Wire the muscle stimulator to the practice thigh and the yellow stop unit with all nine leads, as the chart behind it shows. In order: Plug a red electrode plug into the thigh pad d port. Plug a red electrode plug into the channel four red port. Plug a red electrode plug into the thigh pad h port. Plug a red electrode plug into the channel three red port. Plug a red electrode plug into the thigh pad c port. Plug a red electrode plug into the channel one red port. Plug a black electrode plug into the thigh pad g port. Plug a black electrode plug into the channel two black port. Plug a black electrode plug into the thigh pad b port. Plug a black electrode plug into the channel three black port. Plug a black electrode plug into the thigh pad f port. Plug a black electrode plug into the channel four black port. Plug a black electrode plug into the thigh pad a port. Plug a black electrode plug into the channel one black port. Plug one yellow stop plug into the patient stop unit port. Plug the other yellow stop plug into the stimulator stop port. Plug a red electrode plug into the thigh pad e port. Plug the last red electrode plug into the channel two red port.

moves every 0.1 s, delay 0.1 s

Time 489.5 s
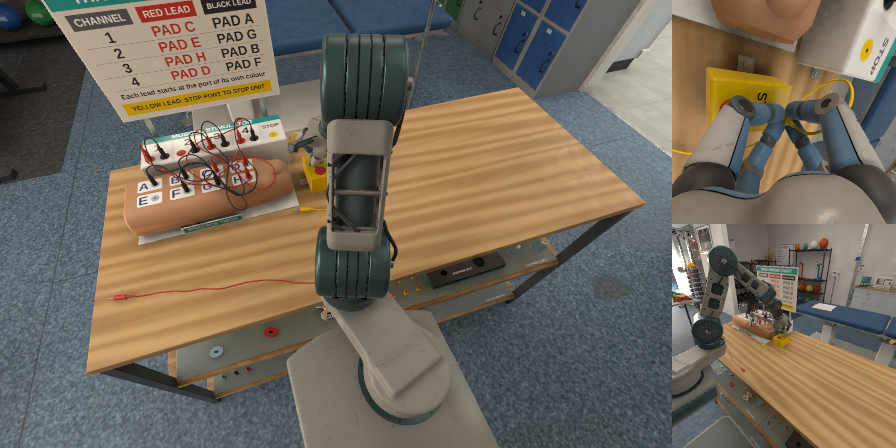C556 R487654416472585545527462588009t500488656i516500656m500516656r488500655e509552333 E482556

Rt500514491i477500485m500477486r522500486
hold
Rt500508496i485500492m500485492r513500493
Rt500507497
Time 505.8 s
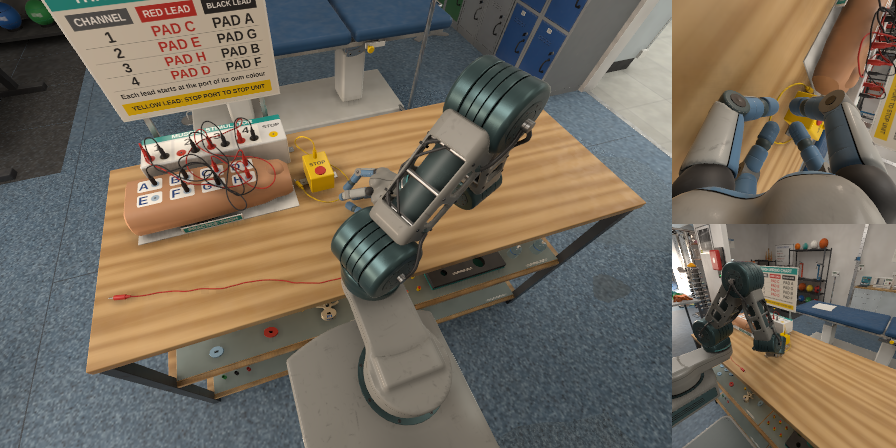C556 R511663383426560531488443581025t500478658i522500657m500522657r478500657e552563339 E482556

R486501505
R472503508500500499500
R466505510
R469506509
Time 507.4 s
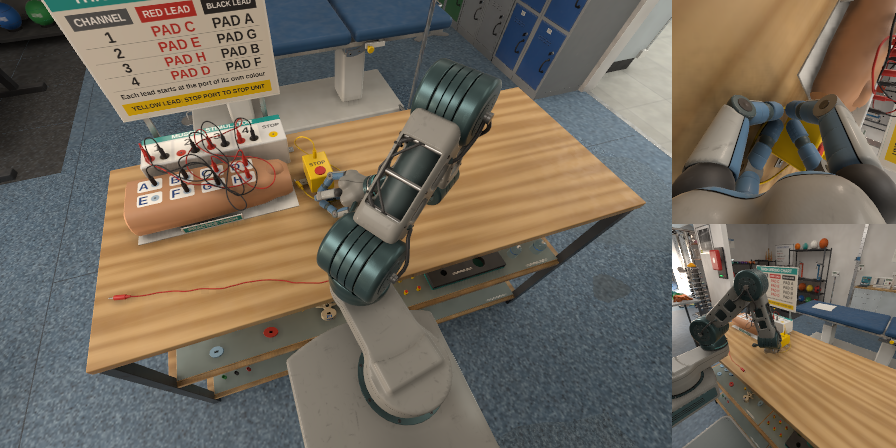C556 R493671388426560531488443581011t500487657i515500657m500517657r486500657e543569348 E482556

Rt500503501i495500500m500496500r503500501
Rt500505500i494500499m500496500r504500500
Rt500506499i493500499m500495500r506500499
R499503500t500507499i492500499m500494500r506500499
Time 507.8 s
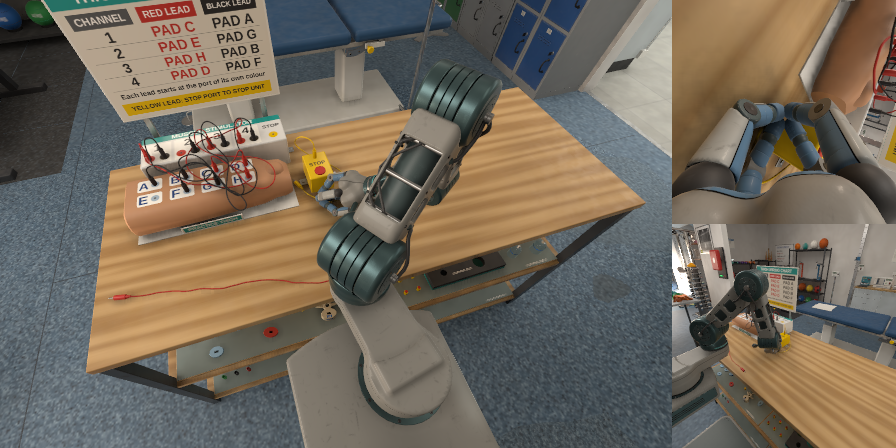C556 R493671388426560531488443581005t500489658i512500659m500513658r489500658e544569348 E482556

Rt500508498i492500498m500493499r507500499
Rt500508498i490500498m500492499r508500499
Rm500491498r509500498
R499503499m500490497
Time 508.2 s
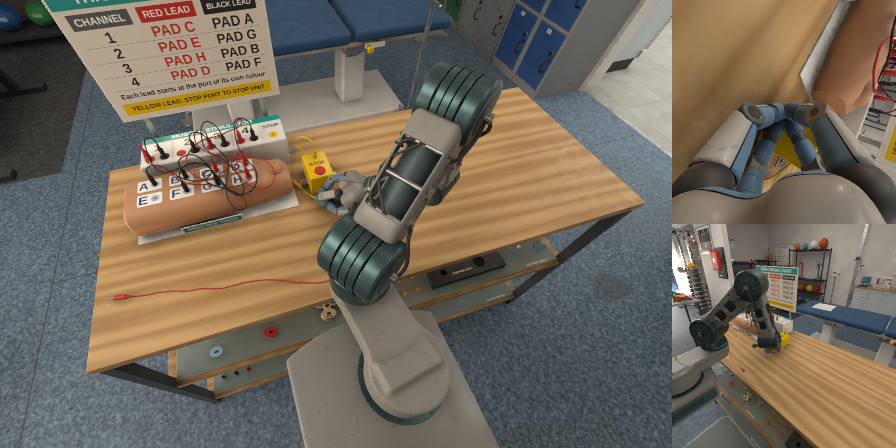C556 R493671388426560531488443581003t500490660i511500661m500512660r490500660e544569348 E482556

R499503497499501500500t500511495i487500493m500489494r511500494
R500503493t500514493i481500490m500484491r516500491
R501503489499501499500m500483491r517500491
R503503487499502499500t500514493e499499489
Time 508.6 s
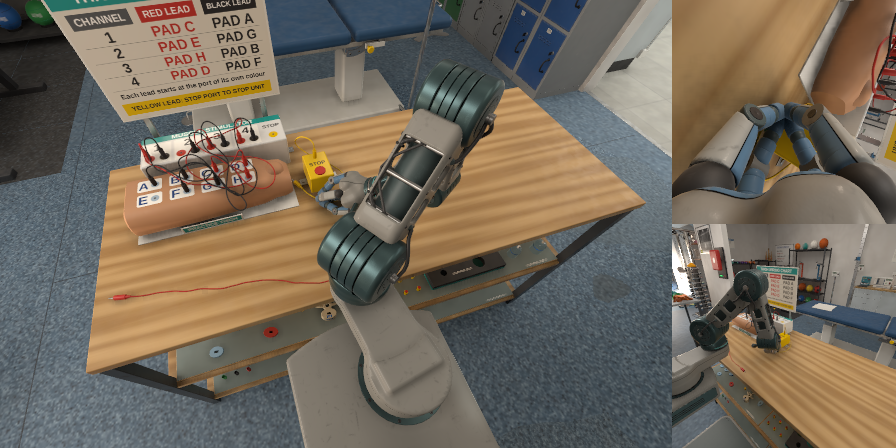C556 R493671387427560532489443581001t500491661i510500661m500511660r490500661e544568347 E482556

R504503485e498499485
R505503483499501500500e500501484
R507503482499501500500e500500482
R509502482e501500483
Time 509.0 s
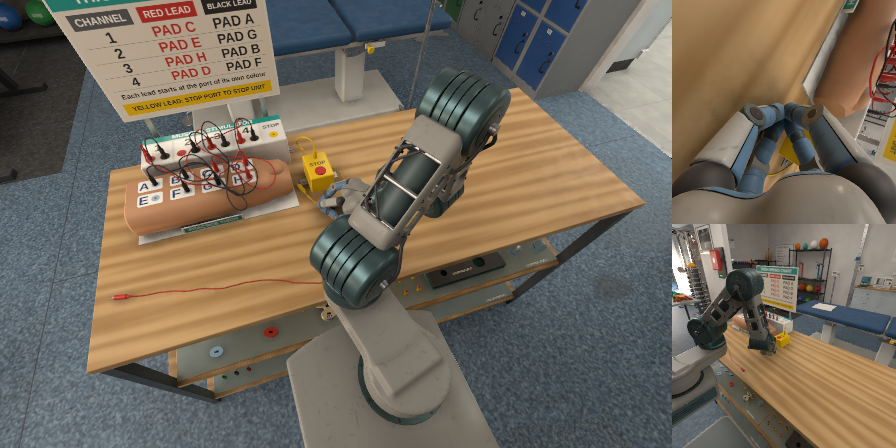C556 R495671381427560534491443582001t500491661i510500661m500511660r490500661e544568341 E482556

R510502483e502498485
R513502485
R514502486
R516502488499498499500e500503485
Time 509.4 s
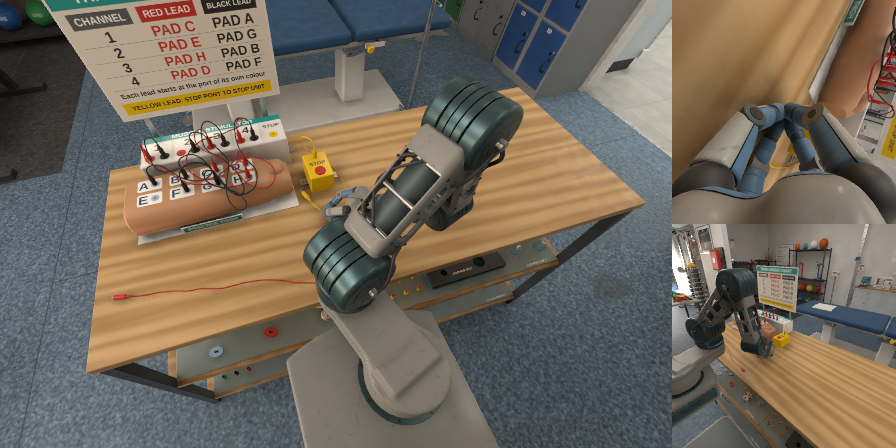C556 R499671375427560534491443582001t500491661i510500661m500511660r490500661e546567335 E482556

R517502490499497499500e497504486
R518502492499497499500e505502493
R520502495499497500500e510501497
R521502497499497499500
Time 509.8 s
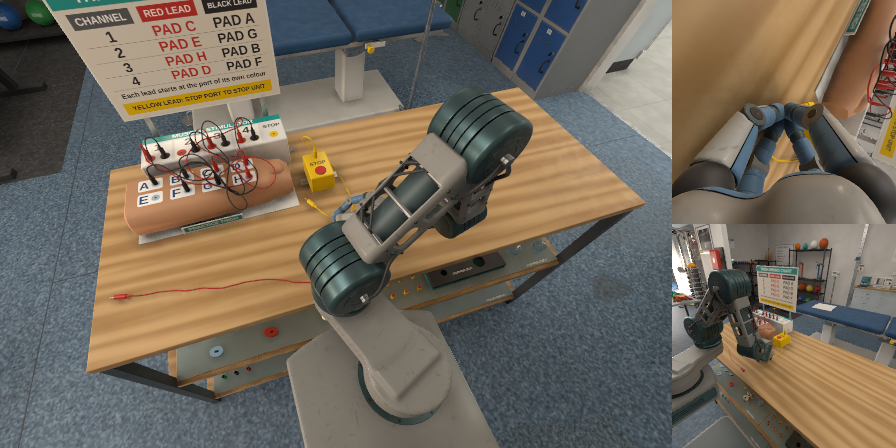C556 R506671370427560531488443581001t500491661i510500661m500511660r490500661e547568330 E482556

R521502497499496499500
R522502499500496499500
R522502501500495500500
R521502502499495499500
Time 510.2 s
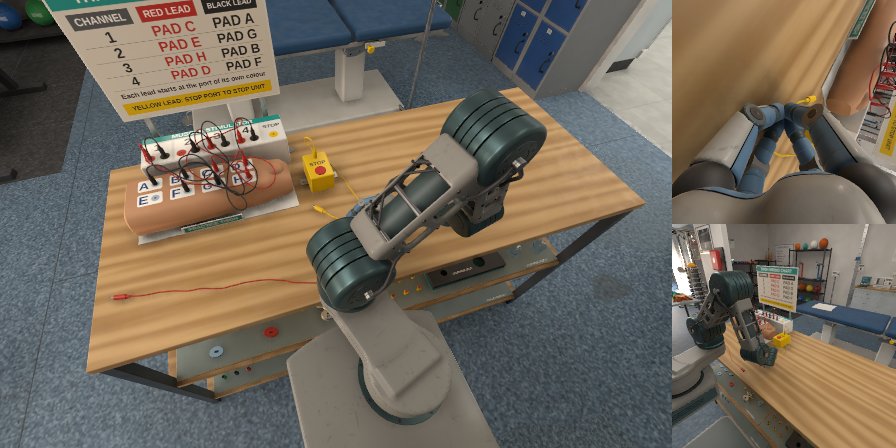C556 R514671369425560527484443581001t500491661i510500661m500511660r490500661e552569330 E482556

R520502503499495499500
R517502503500496499500
R513502502500497500500
R508502501
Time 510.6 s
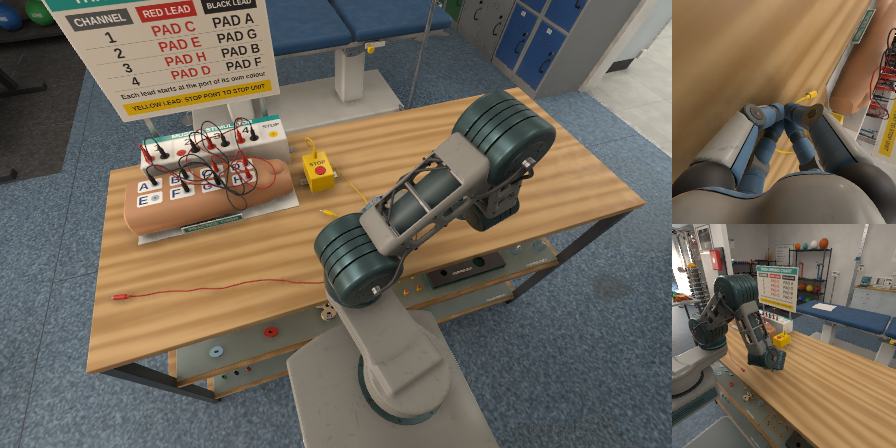C556 R522671370423560521477443579001t500491661i510500661m500511660r490500661e557572332 E482556

hold
hold
R502498501
R502495501t500512493i484500491m500486492r515500492
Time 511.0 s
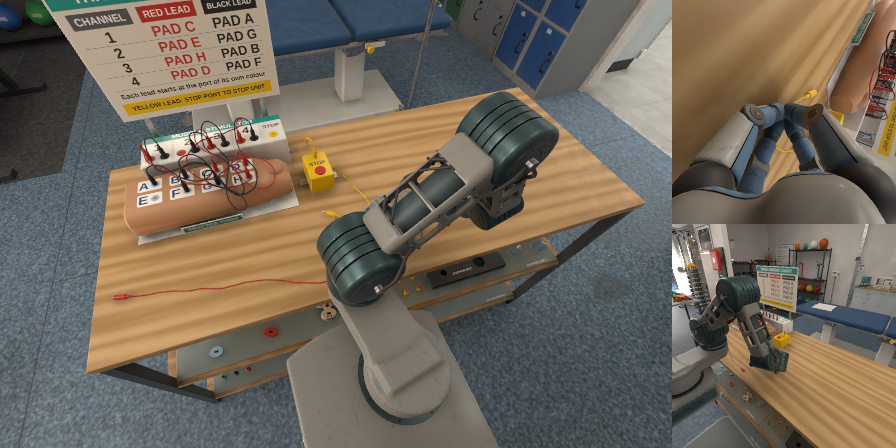C556 R524671370423560520477443579001t500491661i510500661m500511660r490500661e558572332 E482556

R500492500t500498498i497500495m500498496r502500496
R498490500t500502497i497500496m500497497r503500497
R492491505500501500500t500490499i510500497m500509498r490500497
R486493510500502500500t500485499i516500498m500515499r484500498
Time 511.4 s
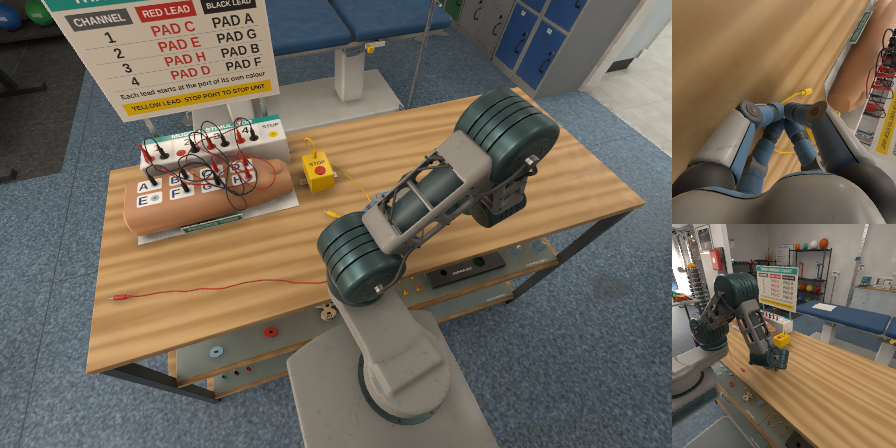C556 R524668370423561520477444579004t500489660i511500660m500512659r489500660e556569332 E482556

R483495512500503500500
R482495511500504500500t500491498m500509499
R483494511500504500500
R482494512500504500500
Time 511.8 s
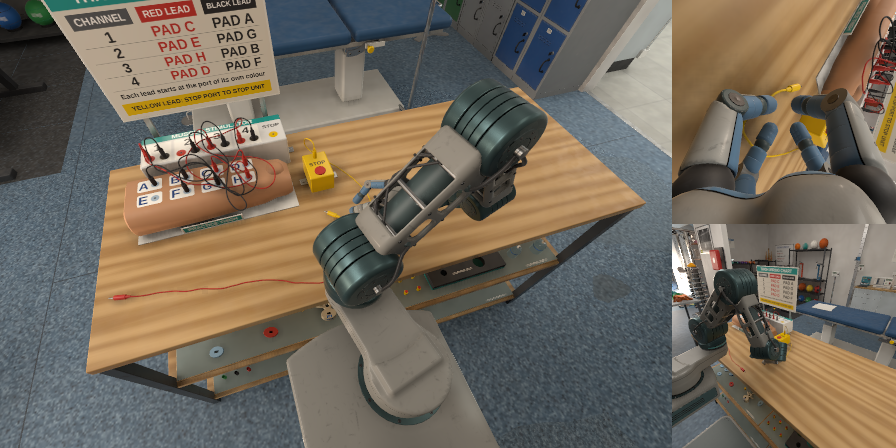C556 R517666374424561523480444580032t500474658i526500658m500525658r474500658e551567333 E482556

R483495512500504500500m500501500
R484495511501503500500
R490496507501502500500
hold
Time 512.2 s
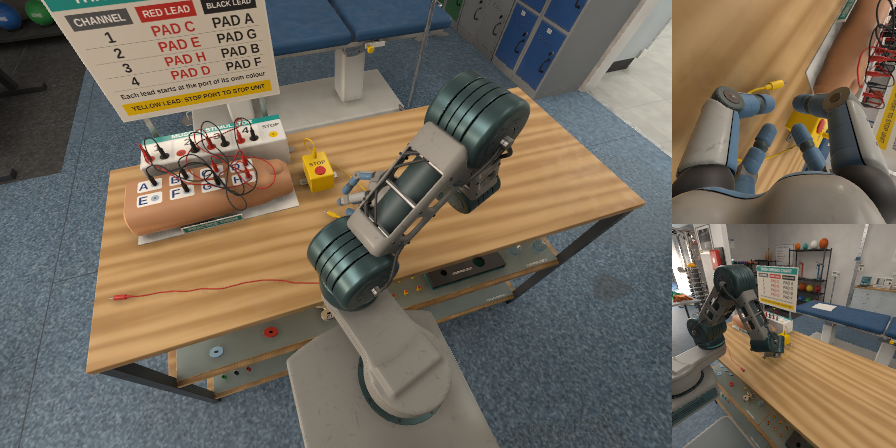C556 R510663380425561527484444581035t500473657i527500658m500527657r473500658e545565334 E482556

R500500500
hold
R498501499
R489502494500503500500
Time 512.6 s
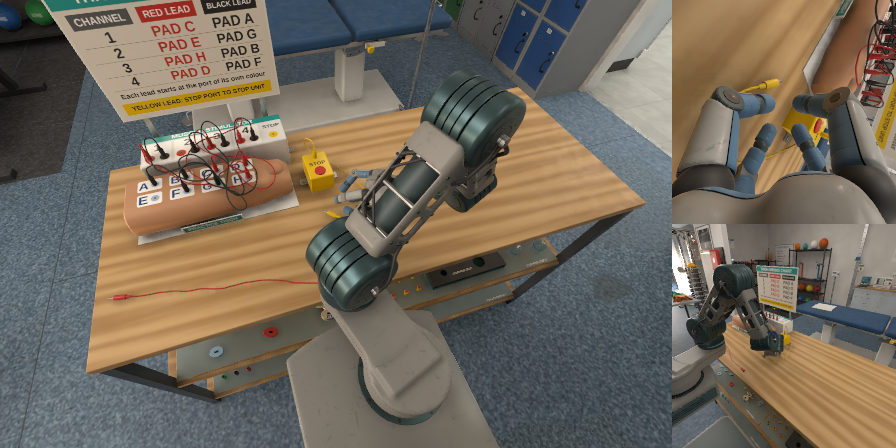C556 R509663380426561528485444581035t500473657i527500658m500527657r473500658e544565334 E482556

R479505489500505501500
R478508489500505501500
R485511492500504500500
R492511496
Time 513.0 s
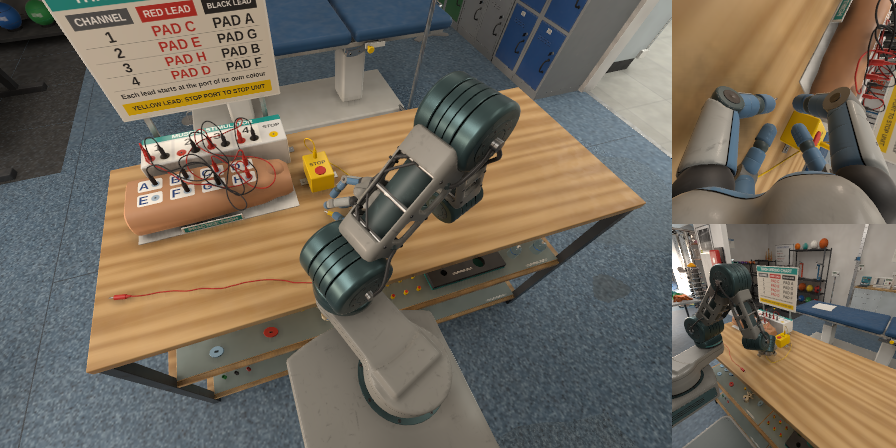C556 R500666376427560533491443582035t500473657i527500658m500527657r473500658e542565332 E482556

R497510498
R500508500
R501506500
R500505500
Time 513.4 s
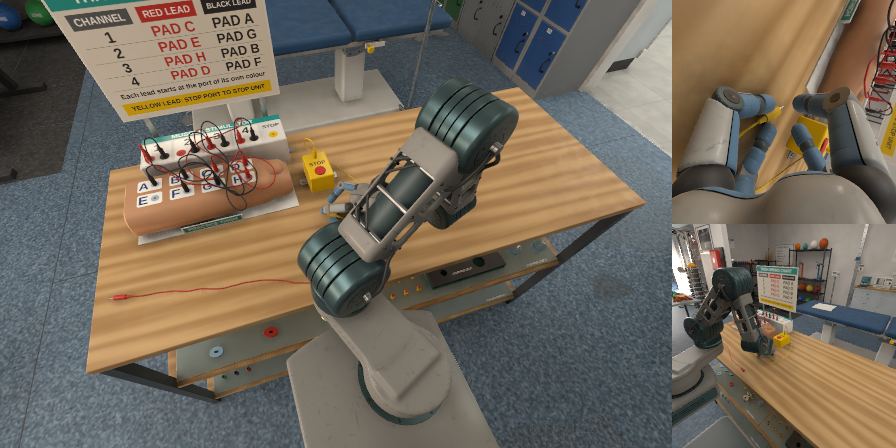C556 R500669376427560534491443582035t500473657i527500658m500527657r474500657e543567333 E482556

R500507500t500504501i494500500m500495500r504500501
R500509500t500507501r503500501
R500510501t500501502i494500500m500495500r502500501
Rt500495502i495500500m500495500r496500502
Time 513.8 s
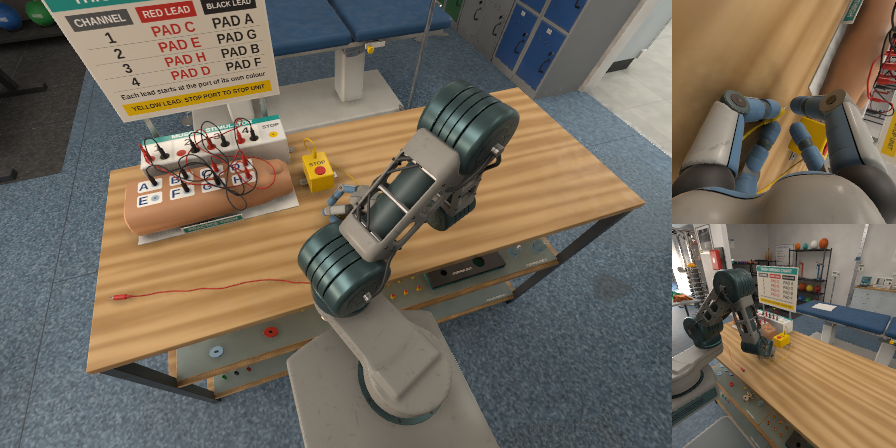C556 R500671376427560534491443582022t500482656i523500658m500523657r482500656e544568334 E482556

Rt500498501i496500499m500497499r499500501
Rt500501500i494500497m500494497r503500499
hold
hold
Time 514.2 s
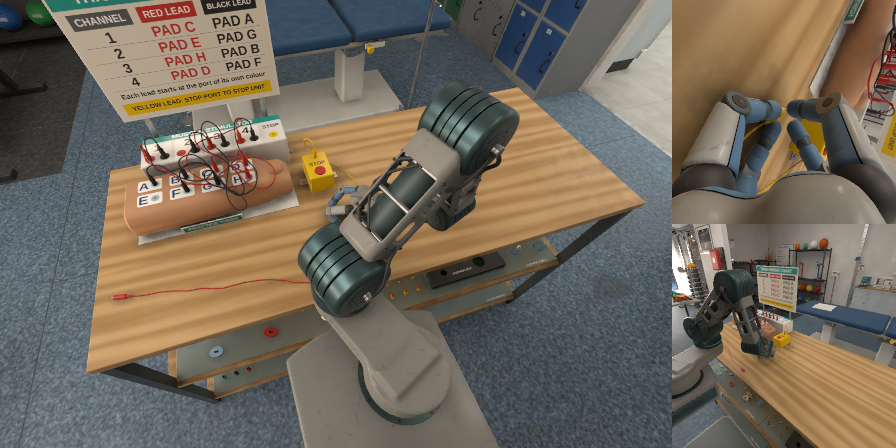C556 R500671376427560534491443582015t500483655i516500656m500517655r483500655e544568334 E482556

Rr502500500
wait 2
R499503501t500503499i496500498m500496498r506500498
R499499501t500504498i493500496m500494497r508500496
R499494500r509500496
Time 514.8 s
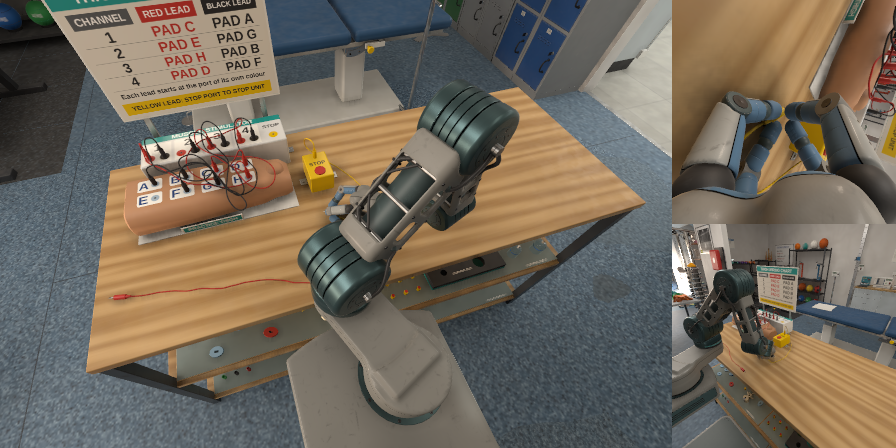C556 R500671376428560534491443582012t500483656i514500654m500514654r483500655e544568334 E482556

R499489500t500505498i496500498
R500484500t500502499i501500501m500501501r505500498
R500483500t500500501i504500502m500504502r502500499
R500489500t500501500i504500502
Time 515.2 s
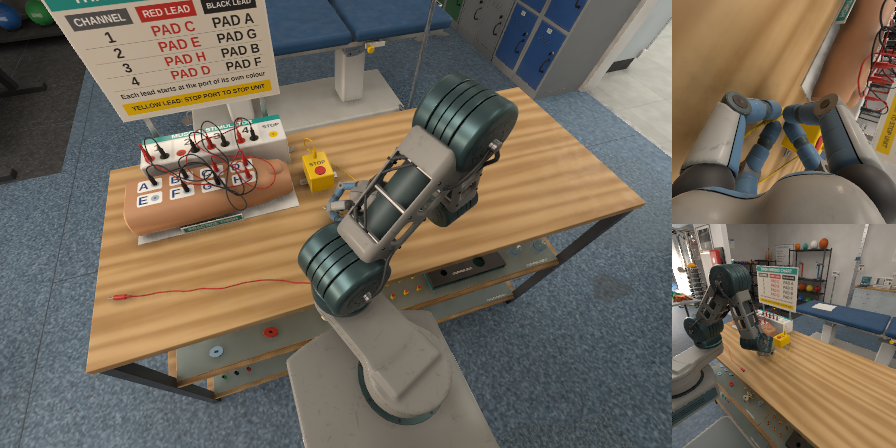C556 R500666376428560534491443582011t500483656i512500653m500512653r482500656e541565332 E482556

hold
Ri501500501r503500499
hold
R500497501
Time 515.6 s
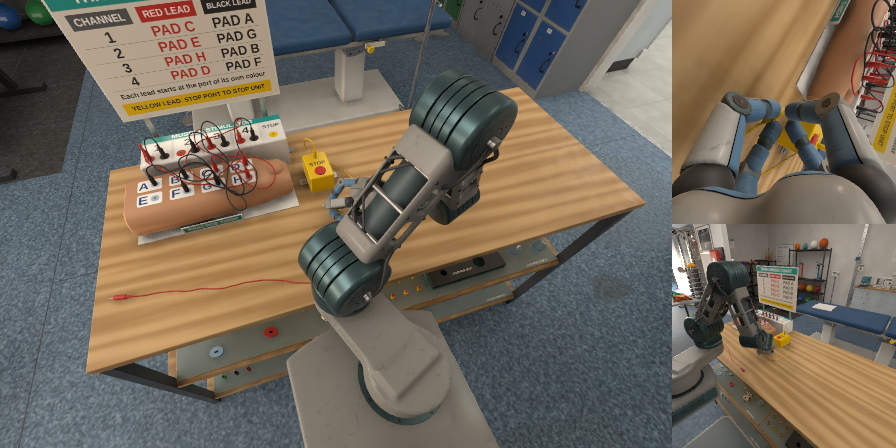C556 R500664376427560533491443582015t500482657i515500655m500515655r482500656e540563330 E482556

R500482503502499499500
R501466506505497497500
R499455509508495494500
R497452513511494493500t500503499i498500499m500499500r505500498
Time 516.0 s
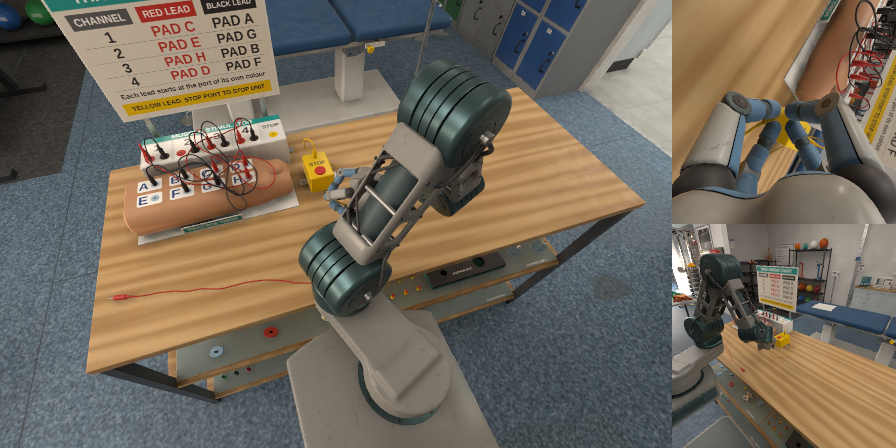C556 R500654378429561534487440579015t500482657i515500655m500515655r482500656e535558327 E482556

R494458516512493491500t500504498i497500498m500498499r506500497
R491467518513492490500t500505498i496500498m500496499r507500497
R489475519513491490500i496500498m500495498r508500496
R488480519513491490500t500506497i496500498m500495498r510500496
